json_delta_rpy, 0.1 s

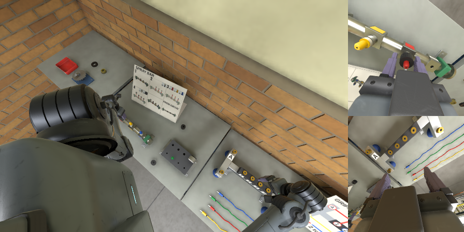R 562 -151 311, 0 0 -100, 0 -100 0, 94. L -5 585 106, 0 0 -100, -71 70 0, 47. Base. Camera 183 55 1046, 15 37 -91, 92 -38 0

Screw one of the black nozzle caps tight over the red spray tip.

{"left": {"grip": 0.28}}
